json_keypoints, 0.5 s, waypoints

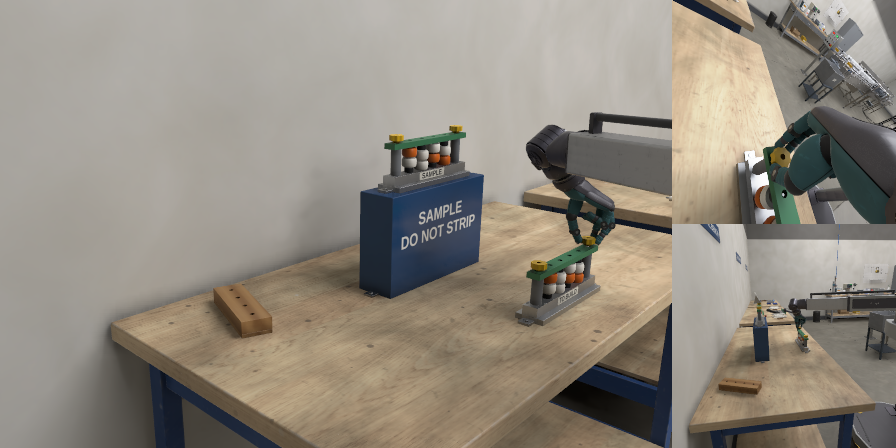R 709 -293 120, 1 -1 -100, -51 -86 0, 21, tips 15 29 122, 24 64 123, 6 66 123, -8 29 64, -17 31 56. Base. Camera -79 921 526, 79 -55 -27, -58 -82 0
{"arm": {"points": [707.6, -292.4, 240.2, 719.2, -275.7, 120.1, 698.1, -310.9, 120.2], "thumb": [15.0, 29.0, 121.6], "index": [23.8, 63.8, 122.6], "middle": [6.2, 66.1, 123.0], "ring": [-7.6, 28.9, 64.2], "little": [-16.8, 31.0, 56.4]}, "base": [0.0, 0.0, 0.000]}

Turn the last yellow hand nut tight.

{"arm": {"points": [708.7, -292.1, 241.2, 726.8, -278.6, 121.0, 689.9, -307.7, 121.3], "thumb": [15.4, 25.5, 121.9], "index": [23.9, 69.4, 122.9], "middle": [6.0, 70.9, 123.4], "ring": [-8.6, 29.0, 63.7], "little": [-16.8, 30.9, 56.3]}}
